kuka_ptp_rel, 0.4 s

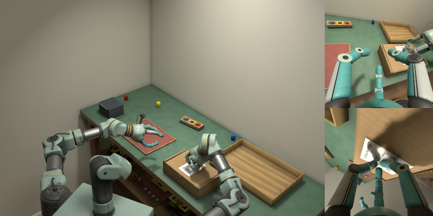R joints 76 25 -58 78 -137 98 43, 655 -85 894, 31 39 -87, -88 46 -11, 9, tips 0 -12 147, 12 6 147, -11 6 146. L joints 83 44 -80 89 -96 34 -61, 686 116 970, 61 -69 -40, -32 -67 67, 49, tips 0 33 147, 28 -16 147, -28 -16 147. Torso joints 251. Base. Camera -615 -467 2016, 78 34 -52, 41 -91 2

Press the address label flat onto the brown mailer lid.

R: PTP_REL {A1 1.17, A2 0.99, A3 -0.17, A4 5.29, A5 -0.45, A6 2.49, A7 3.56}
R: GRIP(14.1)
R: SET_index({index_x -1.5, index_y 0.3, index_z -0.5})
L: PTP_REL {A1 0.15, A2 0.21, A3 -0.09, A4 0.54, A5 -0.53, A6 -0.08, A7 0.70}
L: GRIP(49.0)
